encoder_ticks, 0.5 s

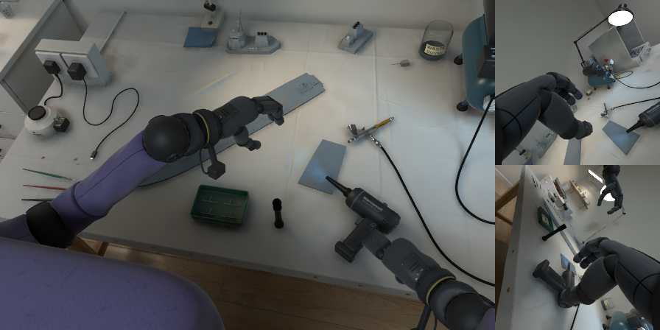R joints 20 93 -57 106 -156 -23 -156, 411 -427 128, 48 13 -87, 52 75 40, 53, tips 17 6 106, 26 75 107, 7 75 107. L joints 55 -12 -49 85 12 -61 29, 548 -178 297, 32 -37 -87, -73 49 -47, 44, tips 16 -10 105, 26 -70 106, 7 -70 106. Torso joints 345. Camera 93 -313 896, 52 21 -83, 22 -97 -11
2273,3111,1402,3250,277,1784,274,53,17,6,106,26,75,107,7,75,107,2678,1917,1494,3021,2179,1349,2383,44,16,-10,105,26,-70,106,7,-70,106,345

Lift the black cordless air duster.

2369,3065,1299,3225,261,1771,277,53,17,6,106,26,75,106,7,75,106,2679,1917,1494,3021,2179,1349,2383,44,16,-10,105,26,-70,106,7,-70,106,344
